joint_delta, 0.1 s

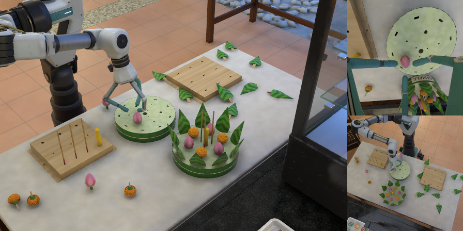R joints 117 28 -108 128 87 -71 40, 512 15 85, 21 6 -98, 48 86 16, 42, tips 0 -27 168, 24 14 167, -24 14 167. Torso joints 271. Base. Camera 1524 -712 1056, -58 52 -62, 67 74 -1

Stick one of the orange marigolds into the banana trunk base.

R495531504463527502459491t500505500i497498500m503498500
